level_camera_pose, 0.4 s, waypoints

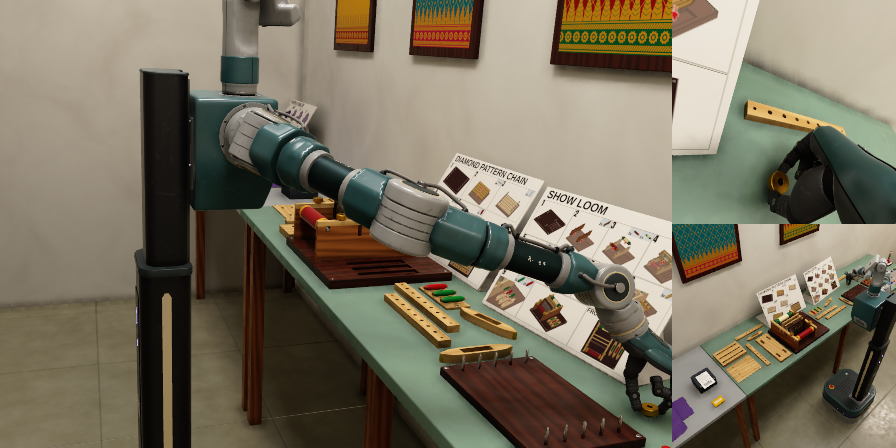R 530 529 997, 0 100 0, 98 0 -19, 12, tips 15 27 124, 15 64 125, 6 44 72, -10 40 64, -21 39 58. Base. Camera 1348, 1 25 97, 100 -5 0
R633632499500600500598500481012t500500500i500500500m500500500r500500500l500500500 B500500500

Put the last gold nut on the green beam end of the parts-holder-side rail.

R631625504500600500599500489000t501509498i501492498m500500496r500500496l501500497
